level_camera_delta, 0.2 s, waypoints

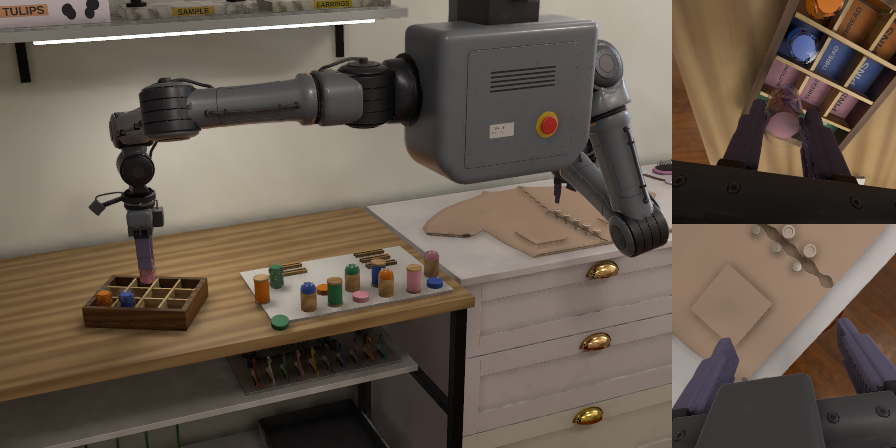R 603 663 1952, 15 88 45, 95 0 -30, 94. L -424 663 1601, 0 100 0, -14 0 99, 35. Camera 812, -1 35 94, 100 2 0

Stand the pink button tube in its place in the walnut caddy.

R501500500500502500500 L498506500501499500497
